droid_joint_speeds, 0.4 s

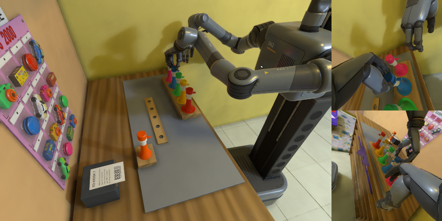R joints -14 54 38 125 93 -95 -34, 397 -421 146, 1 0 -100, 64 77 1, 70, tips 17 4 123, 28 90 125, 6 90 125, -13 40 67. L joints 81 3 -61 77 58 -67 27, 520 -289 167, 1 0 -100, -50 86 -1, 26, tips 16 -23 124, 25 -67 125, 6 -65 125, -14 -43 57. Torso joints 624. Base. Camera 702 615 626, -10 -75 -65, -99 16 -3

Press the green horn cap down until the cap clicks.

[0.00, 0.00, 0.00, 0.00, 0.00, 0.00, 0.00, 0.27, 0.000, 0.000, 0.000, 0.000, 0.000, 0.000, 0.000, 0.000, 0.000, 0.000, 0.000, 0.000, -0.01, 0.00, -0.01, 0.00, -0.01, 0.01, 0.00, 0.68, -0.002, 0.025, 0.004, 0.000, -0.016, 0.002, 0.000, -0.020, 0.004, 0.000, 0.000, 0.000, 0.000, 0.000, 0.000, 0.000]
